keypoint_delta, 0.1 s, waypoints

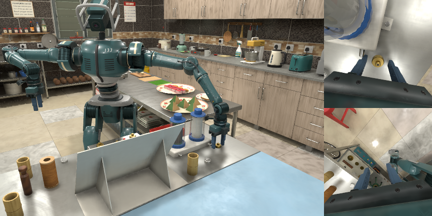R -680 448 1234, 0 100 0, -6 0 100, 47. L 309 634 1154, 0 100 0, 83 0 56, 59. Base. Camera 648, 0 34 94, 100 0 0

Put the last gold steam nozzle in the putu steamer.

R500500500 L500499500467501478534501522 B500500500
